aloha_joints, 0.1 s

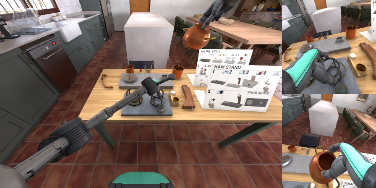R joints 107 28 -48 32 64 -79 23, 726 -312 1197, 10 40 -91, 96 -27 -1, 68, tips 15 4 125, 23 87 125, 6 87 125, -10 43 56, -22 42 51. L joints 53 7 -58 89 10 -72 81, 574 -109 870, 14 -40 -90, -98 -20 -7, 54, tips 14 -1 125, 15 -95 127, 7 -44 65, -10 -41 58, -21 -41 52. Torso joints 238. Base. Head 0 38. Camera 144 0 1291, 70 0 -71, 0 -100 0
[0.926, 0.128, -1.015, 1.546, 0.175, -1.261, 1.409, 0.56, 0.014, -0.001, 0.125, 0.015, -0.095, 0.127, 0.007, -0.044, 0.065, -0.010, -0.041, 0.058, -0.021, -0.041, 0.052, 1.872, 0.482, -0.841, 0.557, 1.112, -1.374, 0.400, 0.71, 0.015, 0.004, 0.125, 0.023, 0.087, 0.125, 0.006, 0.087, 0.125, -0.010, 0.043, 0.056, -0.022, 0.042, 0.051, 0.238, 0.000, 0.000, 0.000, -0.001, 0.663]

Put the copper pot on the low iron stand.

[0.978, 0.097, -1.006, 1.460, 0.274, -1.222, 1.291, 0.42, 0.015, -0.011, 0.125, 0.015, -0.087, 0.128, 0.007, -0.044, 0.064, -0.010, -0.041, 0.057, -0.021, -0.041, 0.052, 1.873, 0.483, -0.840, 0.559, 1.113, -1.377, 0.402, 0.56, 0.018, 0.039, 0.120, 0.022, 0.068, 0.124, 0.006, 0.070, 0.122, -0.010, 0.043, 0.056, -0.022, 0.042, 0.051, 0.238, 0.000, 0.000, 0.000, -0.002, 0.663]
